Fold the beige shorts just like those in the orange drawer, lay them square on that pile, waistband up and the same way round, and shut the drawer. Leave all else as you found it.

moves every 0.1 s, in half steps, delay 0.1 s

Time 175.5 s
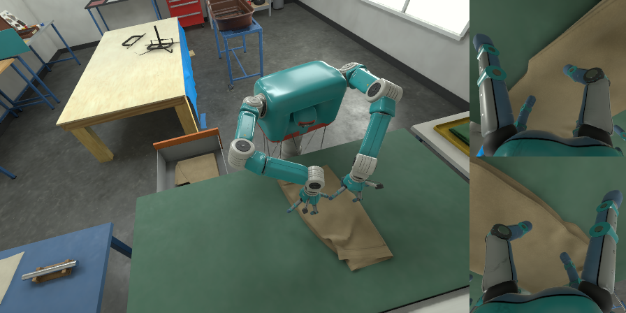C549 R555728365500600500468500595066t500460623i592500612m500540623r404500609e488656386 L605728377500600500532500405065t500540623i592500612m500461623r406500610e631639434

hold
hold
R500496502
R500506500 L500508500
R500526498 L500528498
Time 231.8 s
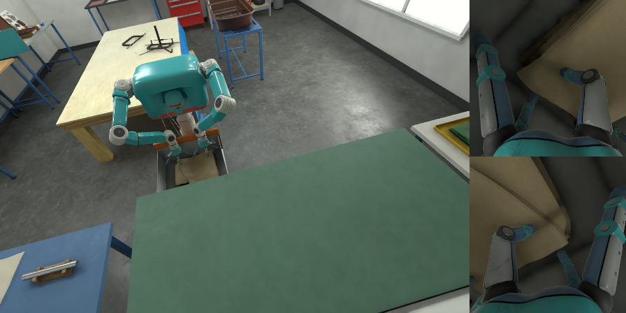C549 R368782493504599487466514593053t500467623i597500608m500533623r404500609e310693473 L417781505503599487534486407053t500534623i593500612m500467623r407500611e466679500

R497480504504500501500 L499480504504500501500r498500498
R498478502e500482492 L500478502e499478496
R498478500502500500500 L498478500502500500500
R498478500504500501500 L500478502504500501500r498500498
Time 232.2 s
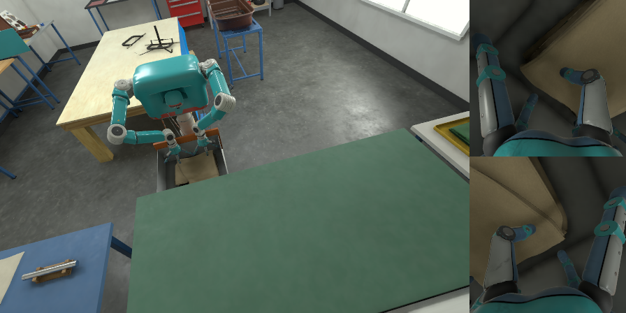C549 R368778493503599489466511593053t500467623i597500608m500533623r404500609e310690472 L417778505502599489534489407053t500534623i593500612m500467623r408500612e466675499

R498476500 L500476500r496500496
R498478502502500500500 L500478500502500500500
R500486502 L500486500
L500494502
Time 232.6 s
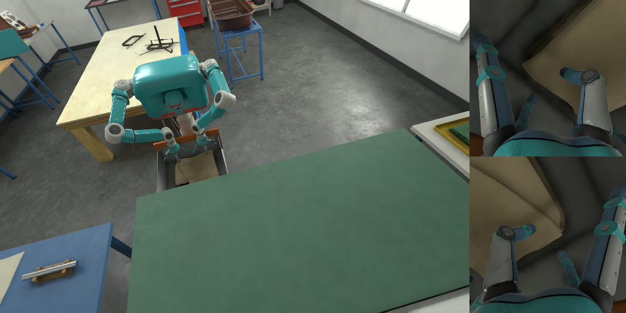C549 R367774493502600491466509593053t500467623i597500608m500533623r404500609e309686470 L417774505502600491534491406053t500534623i593500612m500467623r408500612e467671499

R500496500
hold
R500492498 L500492500
R500470490 L504470491
R500444480 L506444479e506444499
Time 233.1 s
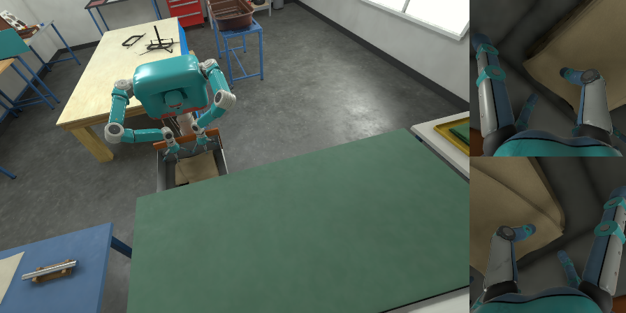C549 R367773493502600491466509593053t500467623i597500608m500533623r404500609e308686470 L417772505502600491534491406053t500534623i593500612m500467623r408500612e467670499

R499430473 L509432475e506430501
R499428473500502500500 L507430477
R499430473 L509432475
R498432471 L512434472500500498500
